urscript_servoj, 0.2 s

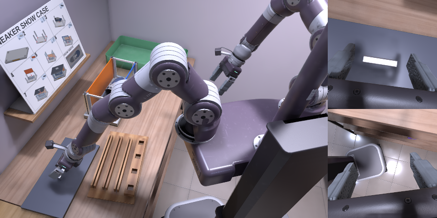R joints -11 7 45 106 57 31 57, 351 -31 280, -2 43 -90, 99 -12 -7, 94. L joints 75 41 85 28 138 11 31, 216 657 81, 27 51 -81, 88 -47 0, 94. Torso joints 867. Base. Camera -407 461 993, 66 -23 -71, -26 -96 7
servoj([-0.1994, 0.1184, 0.7908, 1.8427, 0.9980, 0.5358, 0.9938]) # right
rq_move(0) # right
servoj([1.3088, 0.7098, 1.4839, 0.4825, 2.4036, 0.1962, 0.5393]) # left
rq_move(1) # left
set_torso([0.867])
set_base([0.000, 0.000, 0.0000])

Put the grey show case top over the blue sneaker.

servoj([1.3072, 0.8241, 1.4623, 0.3935, 2.4260, 0.1997, 0.5175]) # left
rq_move(0) # left
set_base([0.000, 0.000, -0.0001])
